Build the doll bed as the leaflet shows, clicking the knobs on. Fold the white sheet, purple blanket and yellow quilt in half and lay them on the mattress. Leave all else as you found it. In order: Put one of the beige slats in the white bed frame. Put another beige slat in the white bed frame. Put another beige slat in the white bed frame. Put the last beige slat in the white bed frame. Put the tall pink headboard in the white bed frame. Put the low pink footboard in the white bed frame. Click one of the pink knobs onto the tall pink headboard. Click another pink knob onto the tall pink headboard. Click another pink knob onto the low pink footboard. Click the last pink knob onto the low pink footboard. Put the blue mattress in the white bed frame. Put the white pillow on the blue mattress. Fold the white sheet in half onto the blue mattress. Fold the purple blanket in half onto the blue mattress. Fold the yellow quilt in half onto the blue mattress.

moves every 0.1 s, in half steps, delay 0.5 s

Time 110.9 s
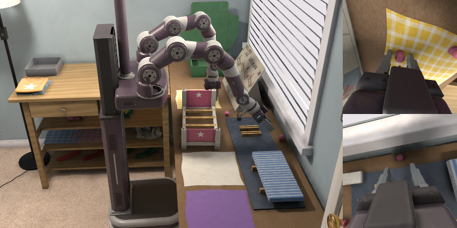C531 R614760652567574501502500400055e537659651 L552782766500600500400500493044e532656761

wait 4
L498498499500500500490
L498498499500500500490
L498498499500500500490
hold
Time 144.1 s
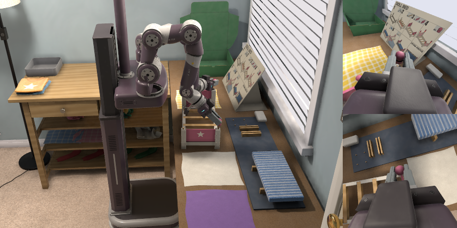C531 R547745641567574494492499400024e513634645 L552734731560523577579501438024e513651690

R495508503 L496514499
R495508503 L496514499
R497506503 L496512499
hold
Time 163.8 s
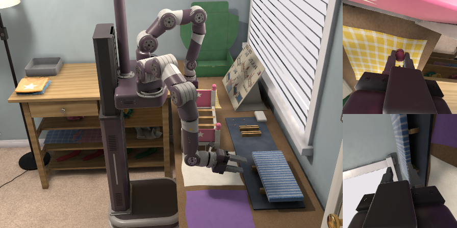C531 R566759573597526502474597500042e503677585 L518772754500600500400500502024e527648756

L499422502
L499430502
L501440502
L499458502
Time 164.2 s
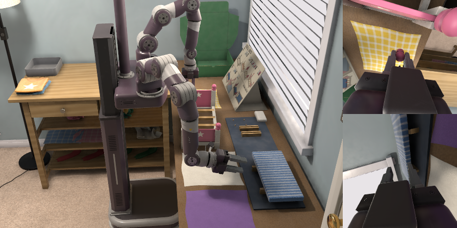C531 R566759573597526502474597500042e503677585 L519755754501600500400501502024e517630754

L499474502
L499488502
hold
hold
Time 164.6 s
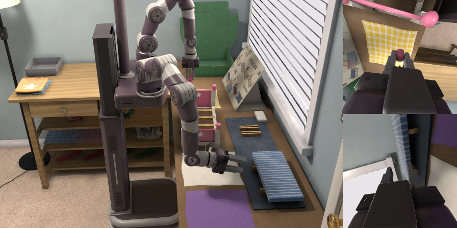C531 R566759573597526502474597500042e503677585 L519739755501600500400501502024e504615752

hold
hold
hold
L499500504
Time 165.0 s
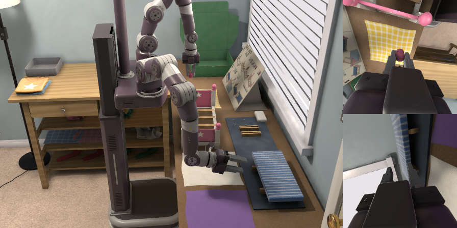C531 R566759573597526502474597500042e503677585 L519735755500600500400500502024e498611750

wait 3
R499498504
R501498504500498500500 B500500499
R504498507 B500500497
R508496510500498500500 B500500495
R508496515 B500500493
R512498518500496500500 B500499491
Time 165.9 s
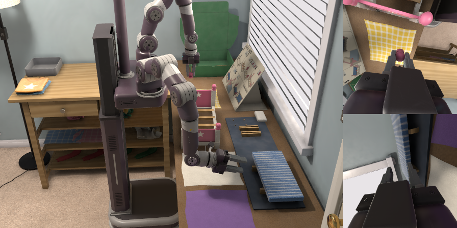C531 R566759573597526502474597500042e503677585 L520735755500600500400500501024e498611751

R513498520 B500499490
R517498521500494500500 B501500489
R520496526498494499500 B501500487
R521496529498494499500 B500499485
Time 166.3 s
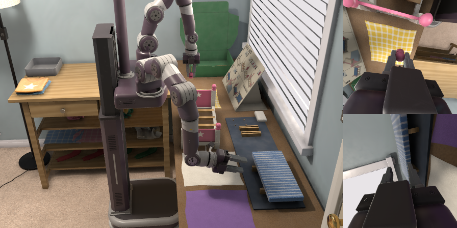C531 R567759573597526502474597500042e503677585 L520735754500600500400500503024e498611750

R523496531501494498500 B500499484
R523498529501494498500 B501499483
R526498534500492500500 B501499482
R529498537500492500500 B500499481
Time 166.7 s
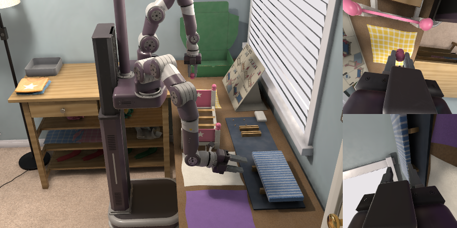C531 R567759573597526503474597500042e503677585 L522735751500600500400500506024e500611748

R529496539500492500500 B500499480
R529496539500492500500 B501499479
R533498540500490500500 B501499478
R535498540500490500500 B500499478
